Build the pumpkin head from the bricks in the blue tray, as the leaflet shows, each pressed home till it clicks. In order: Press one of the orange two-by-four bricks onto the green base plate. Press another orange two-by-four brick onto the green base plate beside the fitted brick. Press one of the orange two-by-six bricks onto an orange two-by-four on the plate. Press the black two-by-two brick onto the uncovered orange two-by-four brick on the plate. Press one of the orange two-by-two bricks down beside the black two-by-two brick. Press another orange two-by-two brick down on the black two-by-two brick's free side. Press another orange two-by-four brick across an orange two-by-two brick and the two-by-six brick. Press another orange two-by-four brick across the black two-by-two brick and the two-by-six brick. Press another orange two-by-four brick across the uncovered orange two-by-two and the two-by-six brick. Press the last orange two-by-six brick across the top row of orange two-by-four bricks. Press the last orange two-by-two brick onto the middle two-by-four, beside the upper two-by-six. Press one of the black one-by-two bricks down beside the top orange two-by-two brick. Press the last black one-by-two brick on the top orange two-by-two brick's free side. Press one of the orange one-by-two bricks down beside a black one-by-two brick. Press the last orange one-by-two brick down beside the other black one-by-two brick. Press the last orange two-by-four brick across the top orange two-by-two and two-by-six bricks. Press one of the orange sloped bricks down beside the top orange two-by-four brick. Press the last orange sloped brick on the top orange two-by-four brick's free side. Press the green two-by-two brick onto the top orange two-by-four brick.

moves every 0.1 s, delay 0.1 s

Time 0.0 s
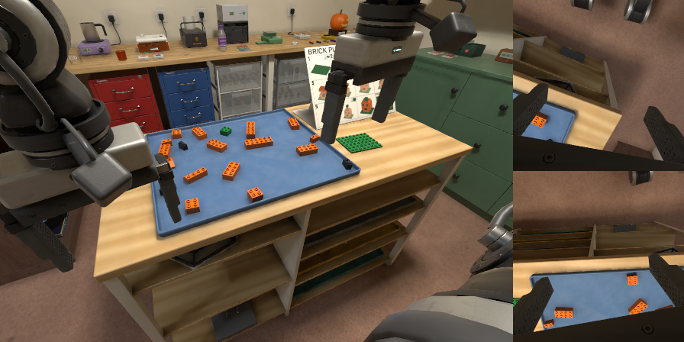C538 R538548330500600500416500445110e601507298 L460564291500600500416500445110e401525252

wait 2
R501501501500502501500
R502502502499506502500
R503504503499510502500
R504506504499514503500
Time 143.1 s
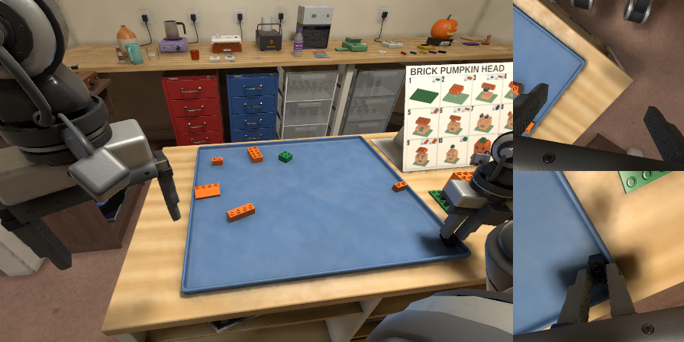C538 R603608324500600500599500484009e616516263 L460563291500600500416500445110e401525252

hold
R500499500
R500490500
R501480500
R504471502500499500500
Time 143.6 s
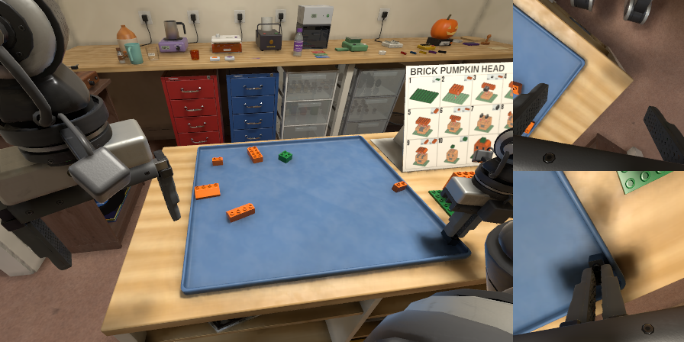C538 R603606324500600501599501484009e616516262 L460563291500600500416500445110e401525252

R510466507499498500500e499496492
R522468515499496499500e500500501
R532474523500495500500e501504510
R538480527500494500500e502508517
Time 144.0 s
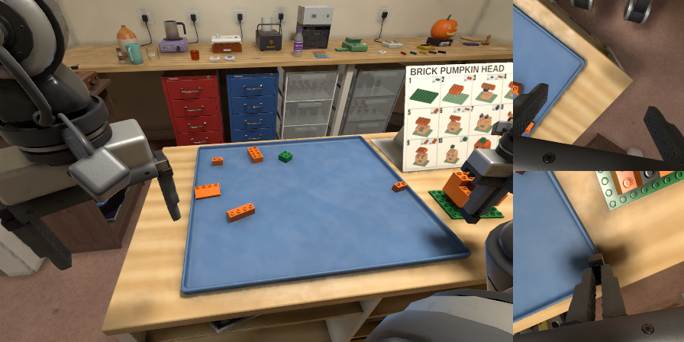C538 R608592327500600500599500487009e616514259 L460563291500600500416500445110e401525252

R541484529500493499500
R543487530501493499500
R542489529501493499500
R537493525500494499500
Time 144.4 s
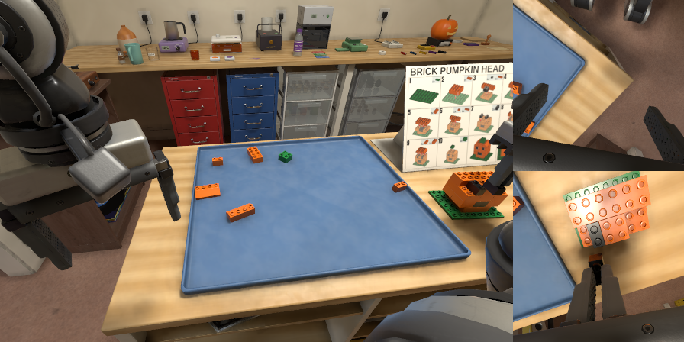C538 R628584341500600500600500498009e616518269 L460563291500600500416500445110e401525252

R530498521500495499500
R519505513
R508510505
R502508501
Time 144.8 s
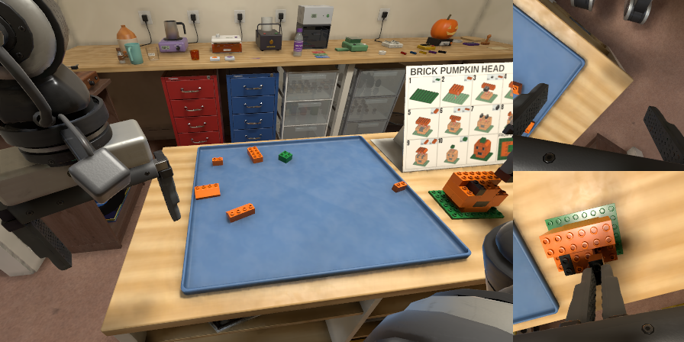C538 R639584348500600500600500504009e614522280 L460563291500600500416500445110e401525252

hold
hold
hold
R501504499
R502509499499500500500
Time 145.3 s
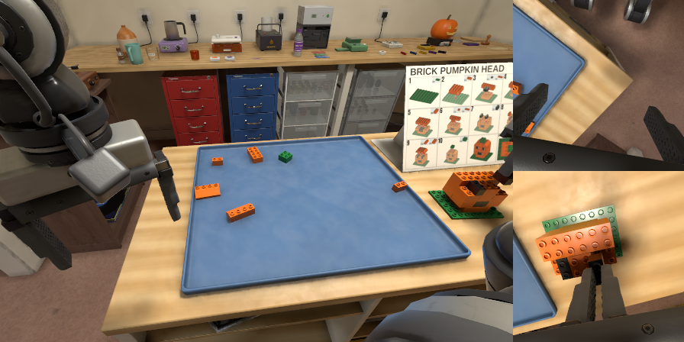C538 R639586349500600500600500504009e614523281 L460563291500600500416500445110e401525252

R501512500
R499512501
R499509501
R499507501
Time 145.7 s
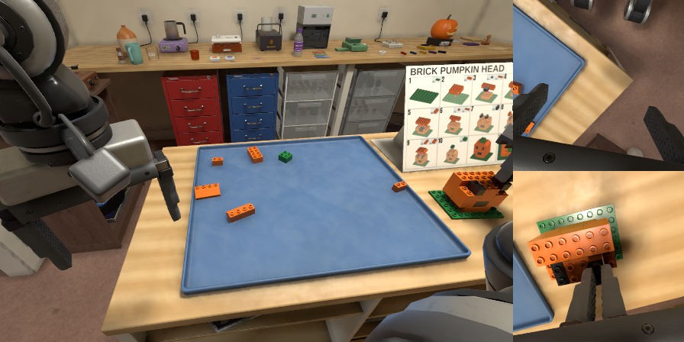C538 R639590348500600499600500504009e614524282 L460563291500600500416500445110e401525252

R500505500
R500503500
R500502500
R500502500
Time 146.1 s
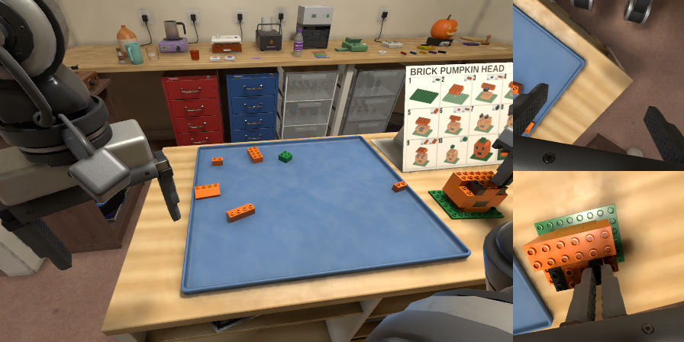C538 R639592349500600500600500504009e614524282 L460563291500600500416500445110e401525252

hold
R500501500
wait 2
R500497501502500500500
R500495501503500500500e502500493
R500496501e502503496
hold
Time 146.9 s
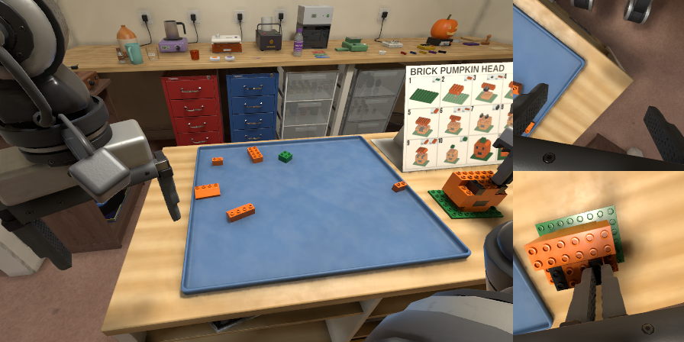C538 R639592349500600502600499504009e615524281 L460563291500600500416500445110e401525252

R500502500
R500503500
R500503500
hold
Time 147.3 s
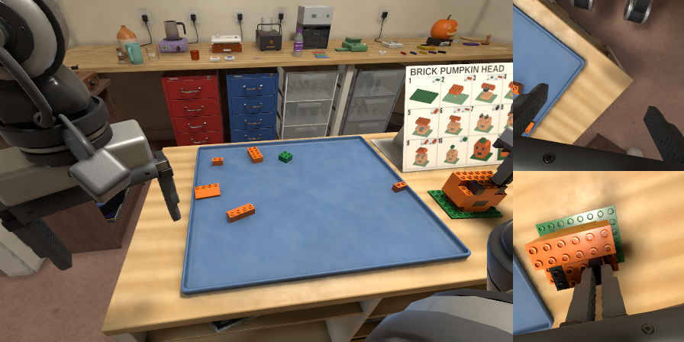C538 R639592349500600502600499504009e615525281 L460563291500600500416500445110e401525252

hold
R500499500
hold
hold
hold
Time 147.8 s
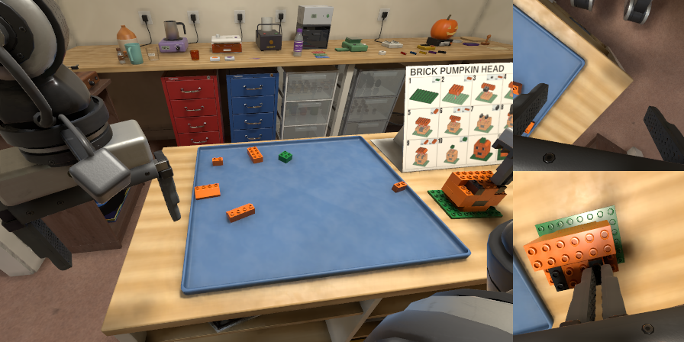C538 R639592349500600502600500504009e615525281 L460563291500600500416500445110e401525252

R501500500500500500510
R500500500500500500506
R500500500
hold
R500497500
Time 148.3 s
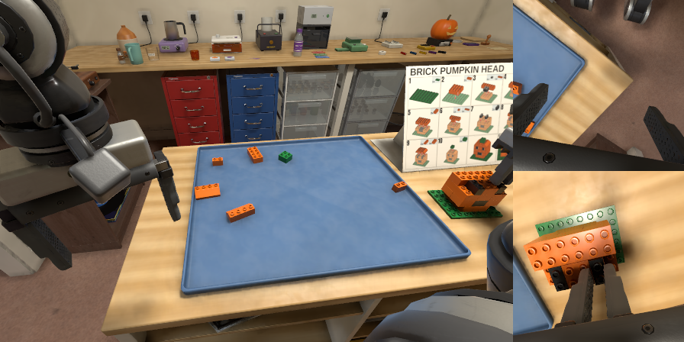C538 R639592349500600502600500504015e615525281 L460563291500600500416500445110e401525252

R500493500
R504493500
R509496501
R509501502
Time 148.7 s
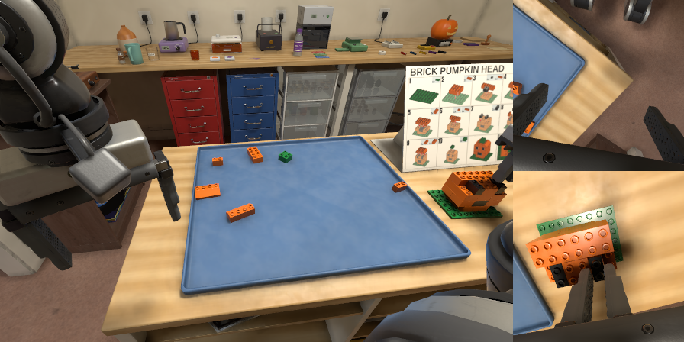C538 R640590349501600502600499504015e615524281 L460563291500600500416500445110e401525252

R505506501
R501508500
R499508500
R499508500
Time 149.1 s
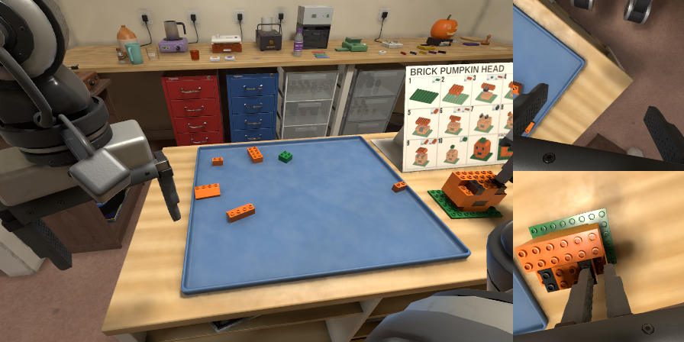C538 R642592349500600502600500504015e614526282 L460563291500600500416500445110e401525252

R499508500
R499508499
hold
R499505500
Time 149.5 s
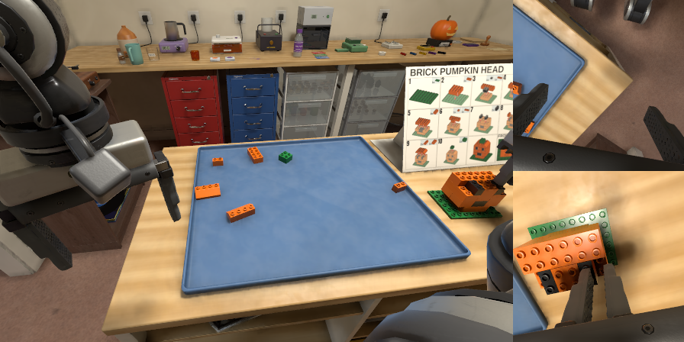C538 R642593350500600503600500504014e615526282 L460563291500600500416500445110e402525253

R500500500
R500497500
hold
R500498500
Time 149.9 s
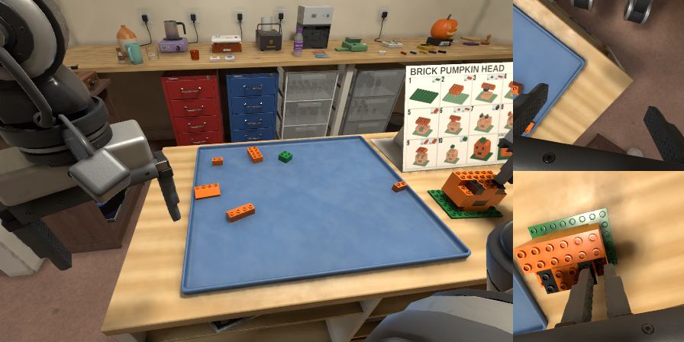C538 R642592349500600502600500504015e614525282 L460563291500600500416500445110e401525252

hold
hold
R497494499500502500507
R492489497500505500500
R481491491500511500500
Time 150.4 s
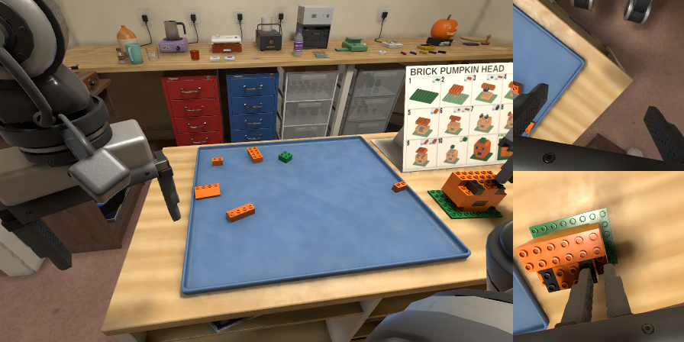C538 R641591349500600502600500503020e614525282 L460563291500600500416500445110e401525252

R468497485500518501500
R458503482500524501500e503488476
R454508483499528501500
R455511491499529501500
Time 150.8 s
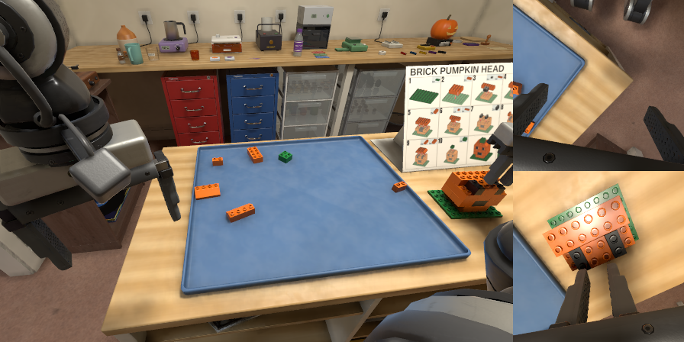C538 R629589344501600502597500478022e616519273 L460563291500600500416500445110e401525252

R458511500499529501500
R462510513499529501500
R466510525499529501500
R470511536500529501500
